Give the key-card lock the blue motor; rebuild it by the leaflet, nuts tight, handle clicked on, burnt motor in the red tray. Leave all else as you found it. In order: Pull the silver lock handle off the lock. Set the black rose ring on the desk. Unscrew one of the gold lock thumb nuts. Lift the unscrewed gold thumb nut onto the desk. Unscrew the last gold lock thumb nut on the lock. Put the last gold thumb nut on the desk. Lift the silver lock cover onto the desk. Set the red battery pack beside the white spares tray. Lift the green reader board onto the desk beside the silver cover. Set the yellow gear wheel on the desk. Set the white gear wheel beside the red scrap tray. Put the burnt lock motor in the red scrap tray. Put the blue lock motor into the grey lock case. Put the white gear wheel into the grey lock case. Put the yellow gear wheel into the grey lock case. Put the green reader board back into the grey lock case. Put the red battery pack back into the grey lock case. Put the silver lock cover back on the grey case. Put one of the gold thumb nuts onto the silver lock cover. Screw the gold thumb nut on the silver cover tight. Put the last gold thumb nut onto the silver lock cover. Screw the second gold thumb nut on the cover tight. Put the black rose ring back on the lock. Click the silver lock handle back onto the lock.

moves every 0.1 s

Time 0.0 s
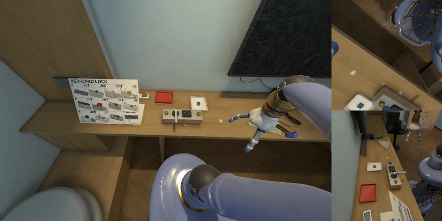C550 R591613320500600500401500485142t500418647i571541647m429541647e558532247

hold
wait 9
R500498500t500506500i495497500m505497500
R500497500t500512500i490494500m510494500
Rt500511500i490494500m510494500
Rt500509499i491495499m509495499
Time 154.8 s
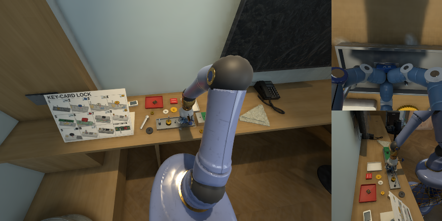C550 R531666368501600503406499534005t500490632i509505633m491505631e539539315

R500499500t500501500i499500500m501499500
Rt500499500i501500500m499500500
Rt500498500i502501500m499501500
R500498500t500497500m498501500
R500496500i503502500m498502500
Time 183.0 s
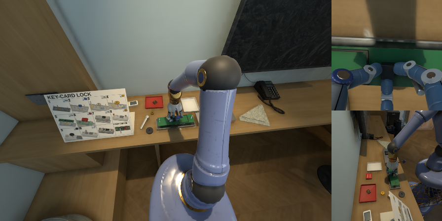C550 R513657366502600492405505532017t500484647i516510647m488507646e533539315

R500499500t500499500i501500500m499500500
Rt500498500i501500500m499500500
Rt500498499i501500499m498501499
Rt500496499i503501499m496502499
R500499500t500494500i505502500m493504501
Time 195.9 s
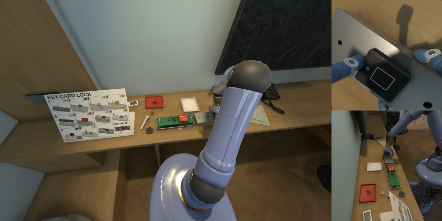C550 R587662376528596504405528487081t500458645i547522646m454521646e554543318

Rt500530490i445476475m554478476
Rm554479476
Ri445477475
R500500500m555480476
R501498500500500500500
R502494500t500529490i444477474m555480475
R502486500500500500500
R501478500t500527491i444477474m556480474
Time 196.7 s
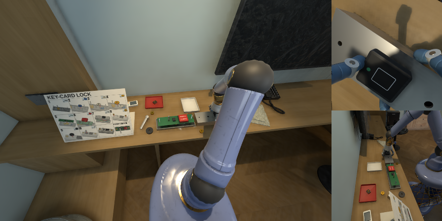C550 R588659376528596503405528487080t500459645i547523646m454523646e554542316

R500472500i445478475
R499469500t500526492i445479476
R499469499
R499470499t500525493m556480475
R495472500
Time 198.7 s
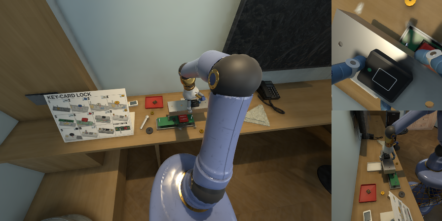C550 R541636379528596505405528485081t500460645i547525646m455524646e537534306

R498498499i442483475
R488498493
R475498485500500501500
R463499478
R458501475499500501500i441484474
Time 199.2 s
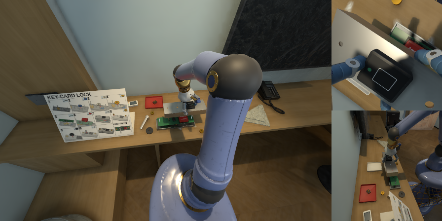C550 R534636375527596505405528485081t500460645i547525646m455524646e534533303

R466510480t500516496
R478519487
R490524494t500516496
R497523498500500502500
R499513500
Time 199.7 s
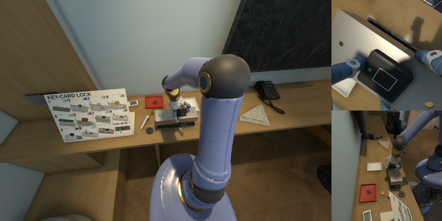C550 R522646367526596504405527485081t500460645i547526646m454524646e531534305

R500503500
R500498500500500500500
hold
hold
R500499498
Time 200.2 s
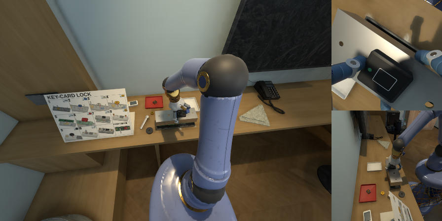C550 R522647367526596504405527485081t500460645i547526646m454524646e531534306

R500499498499500499500
hold
R500499499500500500500
R500501499
R500503500
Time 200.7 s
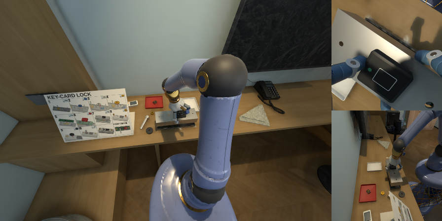C550 R522648366527596504405527485081t500460645i547526646m454524646e531534306

R500504500
R500504499
R500504499
R500504500
R500504500
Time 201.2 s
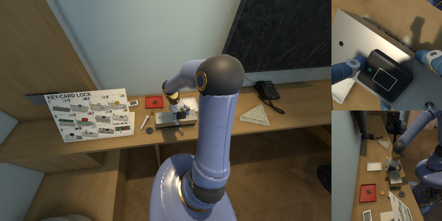C550 R522651366527596504405527485081t500460645i547526646m454524646e530535308

R500504500
R500504500
R500504500
R499504499
R499504499
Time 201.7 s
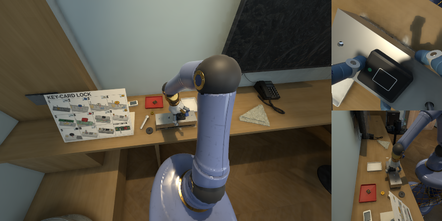C550 R522654366527596504405527485081t500460645i547526646m454524646e530536310

R500504500
R500504500
R500503500
R500503500
R500504500
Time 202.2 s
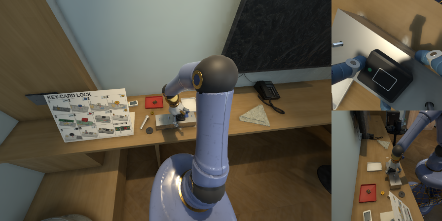C550 R522656366527596504405527485081t500460645i547526646m454524646e529537312

R500504500
R500498500
Ri442483475
hold
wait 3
R500499500t500509499i459485489m539486489
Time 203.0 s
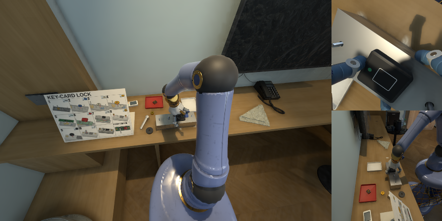C550 R522656366527596504405527485081t500460645i547526646m454524646e529537312

Rt500502500i493498500m507498500
Rt500499500i500501500m500501500
Ri501501500m500502500
Rt500499499i501501500m500501500
Rt500498499i501501500m499501500
Rt500489500i505505500m495505500
Rt500481501i510508500m490508500
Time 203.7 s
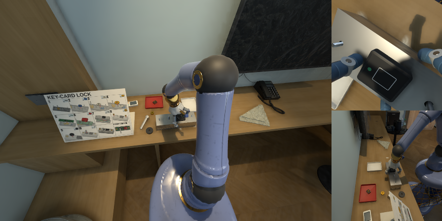C550 R522656366527596504405527485096t500450646i552529647m449528647e529537312

Rt500485501i507506500m493506500
Ri502502500m498502500
R500499500i498499500m503499500
R500497500i496498500
R500491499i496498500
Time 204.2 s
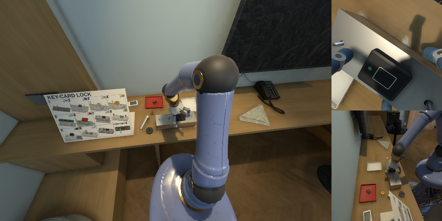C550 R522655366527596504405527485109t500439646i555532647m446531647e530537311

R501484499
R503477498500502500500
R505475497501505501500t500501500i498499500m502499500
R510477495502509503500t500507500i494496500m507496500
R515481493503513504500t500510500i490494500m510494500
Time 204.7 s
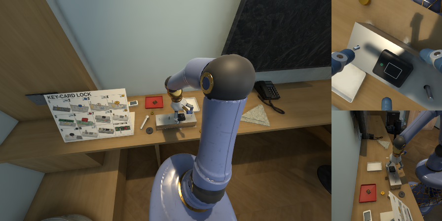C550 R525644365525597504403525495098t500443646i550529647m450528647e532533303

R520489491504518505500t500509500i490494500m510494500
R524496489504523506500t500506500i490494500m510494500
R529502487504526506500t500504500i490494500m510494500
R530507487504527507500t500505500i490494500m510494500
R530510487504527507500t500509500i489494500m511494500
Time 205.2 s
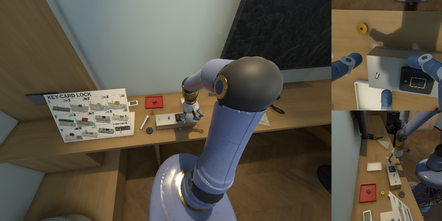C550 R538644359514599502409512539068t500454646i534520647m466520647e536530295

R529513487503527507500t500512500i489494500m511494500
R529514486502527507500t500512500i490494500m510494500
R528514487501526506500t500512500i495497500m505497500
R527516488501525506500t500505500m502499499
R524519488501523505500t500509497i486492494m514492494
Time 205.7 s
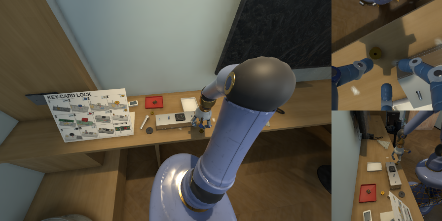C550 R553652353503600501437501577040t500470646i524514647m477513646e541530295

R519522491500518504500t500502500i498499500m502499500
R513523494500512503500t500503501
R508519497500506501500t500506499i494497498m506497498
R503514498500503500500t500518492i478488487m522488487
R501507499t500499501i503502501m496502501
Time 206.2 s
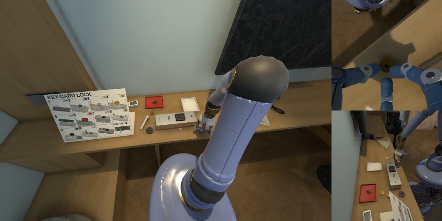C550 R558661350500600500450500587014t500481643i511507642m489507642e546533302

R500502500
hold
hold
R500506501m498501501
R500513501
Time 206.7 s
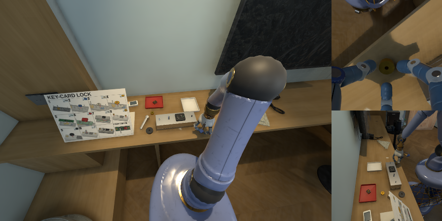C550 R558663351500600500450500587035t500474647i522513647m477513647e546534304

R500514501
R500512500i501500500
R500507500
hold
hold
Rt500503500i497499500m503498500
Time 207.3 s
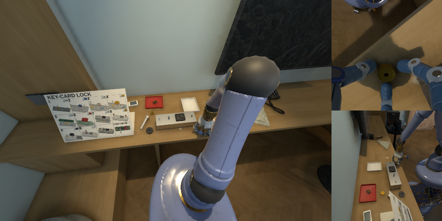C550 R558668351500600500450500587036t500474647i522513647m477513647e547536308

Rt500506500i496498500m505497500
Ri496498500m505497500
Rt500506500i496497500m505497500
Rt500506500i496497500m505497500
Rt500501500i496497500m506497500
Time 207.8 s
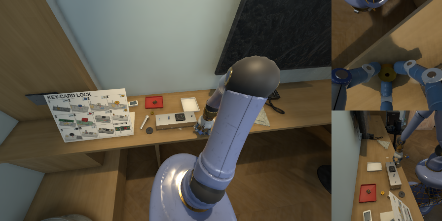C550 R558668351500600500450500587023t500481648i518510647m483509648e547536308

Rt500503498i497498498m504498498
Rt500507496i492495495m509495494
Rt500512495i487493493m513492492
Rt500512495i486493493m514492492
hold
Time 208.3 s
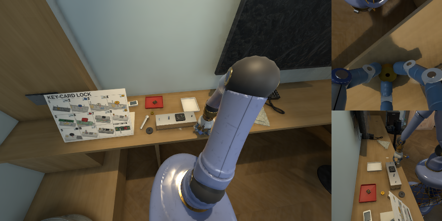C550 R558668351500600500450500587020t500483646i517510646m485509646e547536308

Ri486492493
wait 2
R499486501500497500500t500509496i488493494m511494494
R497471503500492500500t500507497i490494495m509495495
R494461507500478500500
R490461512499464500500t500508497i489493495m511494495
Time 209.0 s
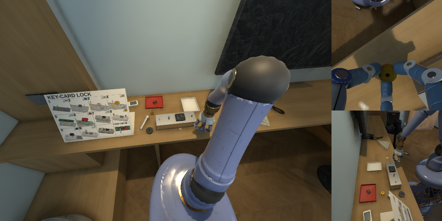C550 R557658352500600501438499578021t500483646i517510646m484509646e545532300

R488469516499455500500t500509496i487492494m513493494
R487479518499451500500t500511495i486492493m514493493
R486487518499451500500
R486492517499451500500
R486494517500451500500
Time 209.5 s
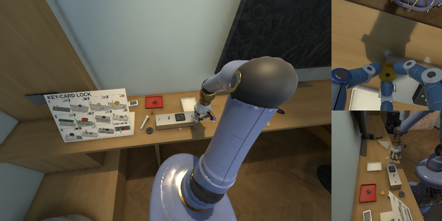C550 R550647361500600499400500502020t500483646i517510646m485509646e545531298

R486494518500451500500
R486494517500451500500
R487496516500454500500
R490503512500464500500
R494508509500476500500
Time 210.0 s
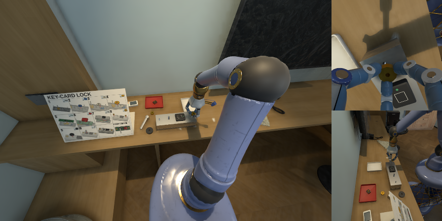C550 R542645369500600500431500428020t500483646i517510646m485509646e547534303

R497506504500488500500
hold
Rt500507497i490494495m509495496
R500500500
hold
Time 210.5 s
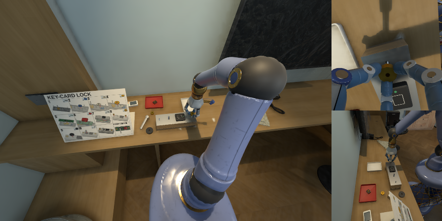C550 R542647370500600500439500421021t500483646i517510646m484509647e548535305

hold
R501500500
R501502500
R501504500
R500505500
R500504500
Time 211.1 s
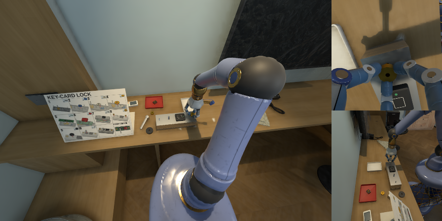C550 R542648370500600500439500421021t500483646i517510646m484509647e548535306

R500504500
R500505500
R500505500
R500505500
R500505500
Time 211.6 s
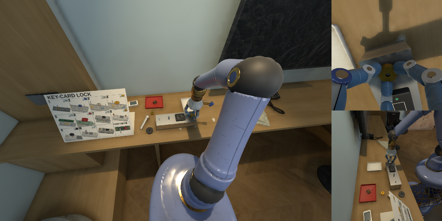C550 R542651370500600500439500421021t500483646i517510646m485509647e549536308

R500504500
R500499500t500509496i487493494m511494495
R500499500
hold
hold
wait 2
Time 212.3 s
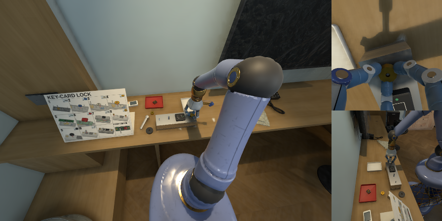C550 R542651370500600500439500421020t500483646i517510646m485509646e549536307

R501500500501525500500t500507497i489494495m509495496
R501501500501550500500
R501500499501560500500m510494495
R501500499501560501500t501509496i487493493m511494494
R501500499501561501500t501510496i486492493m512493494
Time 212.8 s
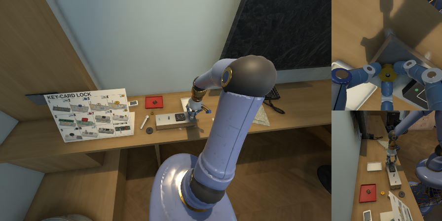C550 R542651370500600500403500477021t500483646i517510646m485509647e544535307

R501500499500562501500t501510495i485492492m513492493
R500500499500561500500
R500500499500560500500
R500500499501561501500
R500500499501561501500
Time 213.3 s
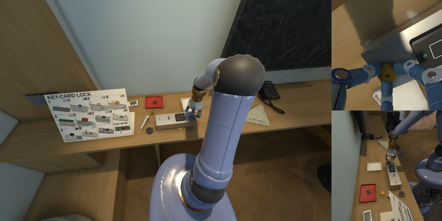C550 R542651370500600500446500584020t500483646i517510646m485509646e539535307

R500500499500561500500
R500500499500562500500
R500500500501561501500
R499500500501560501500
R499500500500561501500
